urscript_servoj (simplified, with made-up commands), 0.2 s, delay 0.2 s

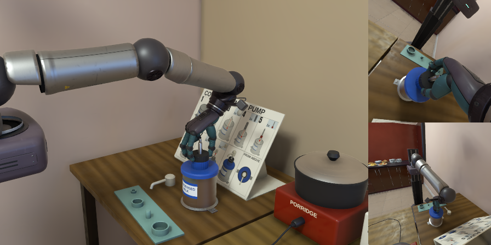R joints 10 87 43 30 147 -106 20, 616 3 165, 0 0 -100, -99 17 0, 49, tips 16 14 125, 24 78 125, 5 79 125, -10 43 56, -22 42 51. Torso joints 855. Base. Camera -54 -857 644, 55 77 -33, 81 -58 0
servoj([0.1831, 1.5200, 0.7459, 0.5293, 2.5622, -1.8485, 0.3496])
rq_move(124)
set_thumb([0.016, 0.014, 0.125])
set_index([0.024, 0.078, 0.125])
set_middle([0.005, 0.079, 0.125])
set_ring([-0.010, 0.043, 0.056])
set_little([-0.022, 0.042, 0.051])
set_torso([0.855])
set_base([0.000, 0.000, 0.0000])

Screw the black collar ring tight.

servoj([0.1865, 1.5210, 0.7482, 0.5289, 2.5678, -1.8455, 0.3622])
rq_move(74)
set_thumb([0.016, 0.005, 0.125])
set_index([0.024, 0.088, 0.125])
set_middle([0.006, 0.089, 0.125])
set_ring([-0.010, 0.043, 0.060])
set_little([-0.021, 0.039, 0.054])
set_base([0.000, 0.000, 0.0001])
